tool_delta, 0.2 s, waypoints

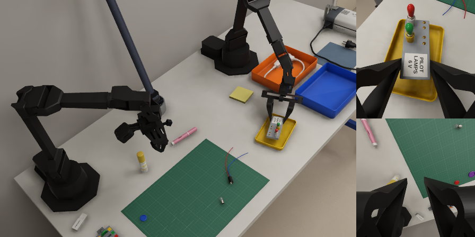R -166 918 788, 4 100 -1, 42 -3 -91, 28. L 264 1069 1011, -23 79 -57, -92 1 38, 45. Camera 1109, -8 71 70, 99 11 0

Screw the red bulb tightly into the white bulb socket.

R500500500500500500500 L497499502500500500491
